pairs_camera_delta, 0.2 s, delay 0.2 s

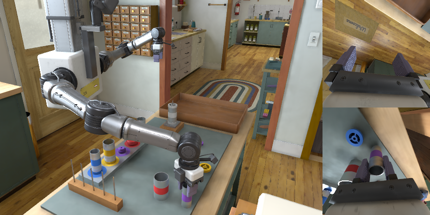R 92 283 863, 0 92 40, 58 33 -75, 35. L -21 -341 1720, 0 92 40, -21 39 -90, 94. Base. Camera 1513, 0 -92 -40

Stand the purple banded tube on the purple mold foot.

R: position x=+0 y=-37 z=-16 grip=-6 | base forward=+0 left=+0 turn_left=+0.0
